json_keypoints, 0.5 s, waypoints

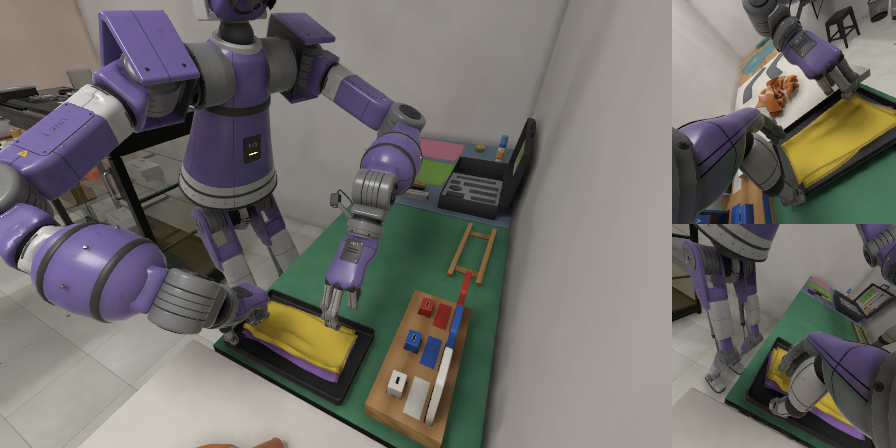R 332 -260 855, -11 -3 -99, -26 97 0, 42, tips 14 18 125, 24 76 125, 6 76 125, -10 41 66. L 462 -117 896, 4 -1 -100, -25 97 -2, 79, tips 15 1 125, 24 -94 125, 6 -94 125, -10 -40 66. Base. Camera 737 -425 1351, -57 61 -55, 73 68 -2
{"right": {"points": [345.7, -256.2, 973.9, 340.0, -289.6, 854.7, 323.9, -229.5, 854.9], "thumb": [14.5, 18.2, 124.5], "index": [23.9, 75.5, 125.1], "middle": [6.3, 75.5, 125.2], "ring": [-10.1, 40.5, 66.2]}, "left": {"points": [457.0, -116.2, 1015.5, 449.3, -68.7, 894.8, 474.2, -165.0, 896.3], "thumb": [14.8, 0.7, 124.7], "index": [23.8, -93.9, 125.4], "middle": [6.3, -93.8, 125.5], "ring": [-10.2, -40.3, 65.7]}, "base": [0.0, 0.0, 0.000]}

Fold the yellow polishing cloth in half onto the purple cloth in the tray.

{"right": {"points": [346.2, -279.4, 1028.9, 345.3, -331.0, 909.6, 319.4, -234.4, 909.9], "thumb": [15.5, -0.5, 124.6], "index": [23.9, 94.7, 125.2], "middle": [6.3, 94.7, 125.3], "ring": [-10.1, 40.5, 66.3]}, "left": {"points": [414.6, -13.6, 1041.4, 405.9, 34.1, 920.9, 430.7, -62.3, 922.0], "thumb": [14.9, 0.7, 124.7], "index": [23.8, -94.1, 125.3], "middle": [6.3, -94.0, 125.5], "ring": [-10.3, -39.9, 64.9]}, "base": [0.4, -0.2, 0.000]}
